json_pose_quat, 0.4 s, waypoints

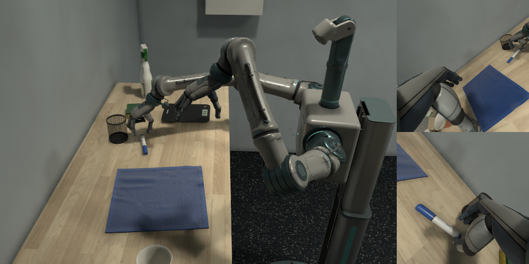R 761 -51 44, 1 0 -100, 91 42 1, 40, tips 15 20 122, 24 75 123, 6 75 123, -8 31 78, -18 32 70. L 458 272 336, 0 0 -100, -98 -19 0, 93, tips 15 10 122, 21 -103 119, 4 -105 123, -13 -106 119, -28 -102 98. Camera 280 1211 874, 16 -83 -53, -98 -19 0
{"right": {"position": [0.761, -0.051, 0.044], "rotation": [0.002, 0.540, 0.842, 0.003], "gripper": 0.040, "thumb": [0.015, 0.020, 0.122], "index": [0.024, 0.075, 0.123], "middle": [0.006, 0.075, 0.123], "ring": [-0.008, 0.031, 0.078], "little": [-0.018, 0.032, 0.070]}, "left": {"position": [0.458, 0.272, 0.336], "rotation": [0.000, 0.771, -0.636, 0.001], "gripper": 0.093, "thumb": [0.015, 0.010, 0.122], "index": [0.021, -0.103, 0.119], "middle": [0.004, -0.105, 0.123], "ring": [-0.013, -0.106, 0.119], "little": [-0.028, -0.102, 0.098]}}

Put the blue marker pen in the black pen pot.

{"right": {"position": [0.757, -0.051, 0.011], "rotation": [-0.001, 0.539, 0.842, 0.003], "thumb": [0.015, 0.021, 0.121], "ring": [-0.008, 0.031, 0.077], "little": [-0.018, 0.033, 0.071]}, "left": {"position": [0.458, 0.273, 0.336]}}
